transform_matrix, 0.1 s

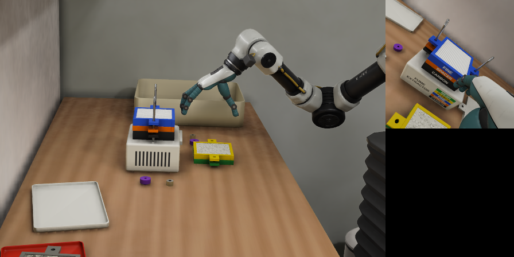R 498 -388 131, 2 3 -100, 98 -18 1, 96, tips 15 -25 116, 21 118 117, 4 119 118, -13 119 114, -28 114 95. Base. Camera 948 1263 623, -23 -93 -30, -97 22 5
matrix: 0.176 0.984 0.016 0.498 0.984 -0.177 0.025 -0.388 0.028 0.011 -1.000 0.131; gripper: 0.096; thumb: 0.015 -0.025 0.116; index: 0.021 0.118 0.117; middle: 0.004 0.119 0.118; ring: -0.013 0.119 0.114; little: -0.028 0.114 0.095
base: 0.000 0.000 0.000

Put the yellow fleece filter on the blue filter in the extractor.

matrix: 0.176 0.984 0.014 0.489 0.984 -0.176 0.030 -0.388 0.032 0.009 -0.999 0.081; ring: -0.013 0.120 0.114; little: -0.028 0.115 0.094
